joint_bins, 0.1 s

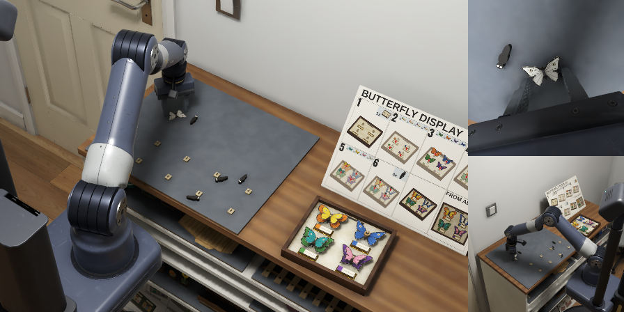R joints -20 59 62 0 59 147, 600 196 20, 1 0 -100, -79 61 0, 51. Torso joints 527. Base. Camera -619 -777 1443, 59 37 -72, 55 -83 3

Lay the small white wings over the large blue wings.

128 128 128 128 128 128 111 128 128 128 128
